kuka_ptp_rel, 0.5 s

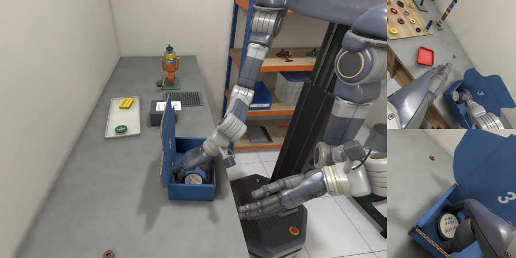R joints -39 34 -16 65 -25 -82 66, 488 111 21, 0 0 -100, 98 -21 0, 81, tips 15 -1 124, 24 95 125, 7 95 125, -10 40 66, -22 40 58. L joints 89 10 -35 116 69 -102 47, 384 287 215, 32 -91 -25, -78 -40 48, 29, tips 55 -104 74, 27 -143 97, 4 -153 102, -18 -144 97, -40 -123 85. Torso joints 607. Base. Camera 649 563 616, -26 -75 -61, -95 32 1

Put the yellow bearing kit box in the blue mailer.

R: PTP_REL {A1 -0.07, A2 3.98, A3 0.75, A4 9.50, A5 0.85, A6 -11.90, A7 -6.16}
R: GRIP(81.6)
R: SET_little({little_x 0.4, little_y -1.2, little_z 1.7})
L: GRIP(29.1)
